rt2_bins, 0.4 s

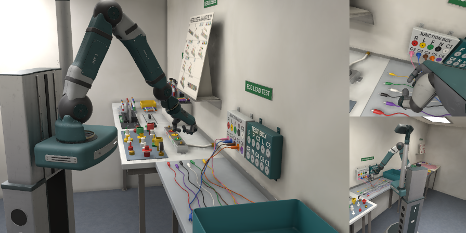R 363 362 167, -23 38 -89, 97 17 -18, 11, tips 17 28 106, 17 66 108, 6 43 74. Base. Camera 652 -1091 575, -21 95 -22, 98 22 0

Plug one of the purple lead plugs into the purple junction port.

0 111 138 88 118 102 174 226 128 128 128 128 128 128 128 128 128 128 128 128
